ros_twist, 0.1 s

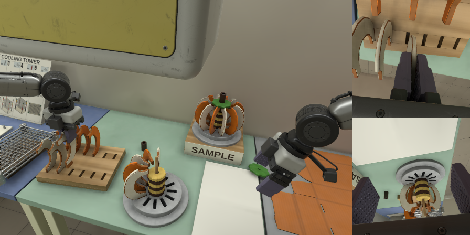R 181 -312 196, 0 34 -94, -100 0 0, 94. L 196 279 159, 0 0 -100, 8 -100 0, 6. Base. Camera -245 -170 577, 84 19 -52, 25 -97 6

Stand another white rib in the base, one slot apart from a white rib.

right_twist: {linear: {x: 0.000, y: 0.000, z: 0.000}, angular: {x: 0.00, y: 0.00, z: 0.00}}
right_gripper: {position: 0.094}
left_twist: {linear: {x: -0.051, y: -0.184, z: 0.095}, angular: {x: 0.00, y: -0.01, z: -1.65}}
left_gripper: {position: 0.000}
cmd_vel: {linear: {x: 0.000, y: 0.000}, angular: {z: 0.00}}
